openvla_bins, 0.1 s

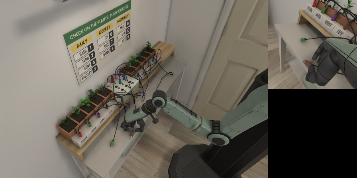R -6 238 973, -3 82 57, -99 -8 7, 13, tips 22 34 128, 23 78 130, 8 53 90, -13 48 80. Base. Camera 884, 0 -70 -72

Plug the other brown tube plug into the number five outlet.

128 129 128 127 128 128 28 128 128 128 128 128 128 128 128 128 128 128 128 128 128 128
